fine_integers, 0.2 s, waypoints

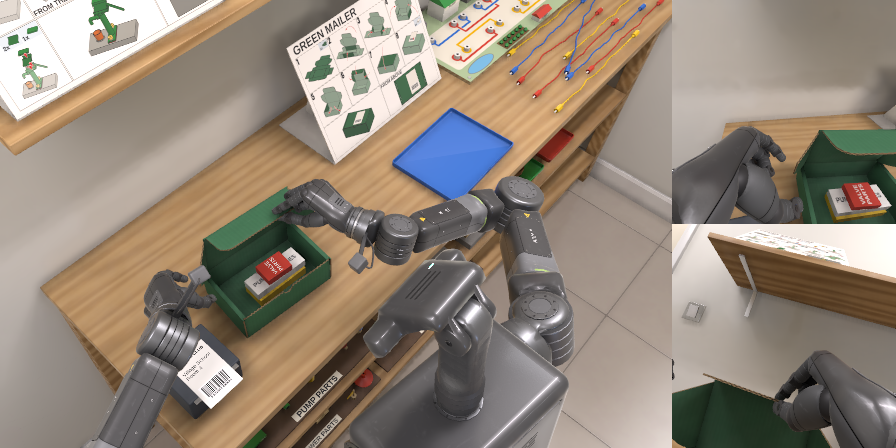R 523 -47 1041, 67 51 -54, 63 0 78, 0, tips 15 40 124, 17 52 126, 6 45 63, -10 43 56, -22 42 51. L 509 154 997, 15 -62 -77, -97 -23 0, 33, tips 15 -14 124, 15 -81 126, 7 -44 74, -10 -40 66, -21 -39 60. Base. Camera -100 368 2018, 44 -39 -81, -64 -76 2
52317,-4692,104060,15552,20302,13475,0,1462,3985,12414,1701,5184,12578,624,4521,6290,-1008,4251,5566,-2198,4208,5085,50942,15437,99750,20468,-16228,7444,3301,1452,-1402,12433,1483,-8051,12554,650,-4354,7440,-986,-4035,6592,-2149,-3866,5966,0,0,0

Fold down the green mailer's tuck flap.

52681,-4686,102904,15364,20146,13368,0,1962,7570,10511,2365,1630,10448,627,4451,6276,-1056,4207,5615,-2160,4207,5084,50986,15421,99738,20474,-16226,7422,3325,1471,-1437,12433,1475,-8062,12549,651,-4314,7370,-989,-4040,6594,-2110,-3913,5933,-3,-9,1
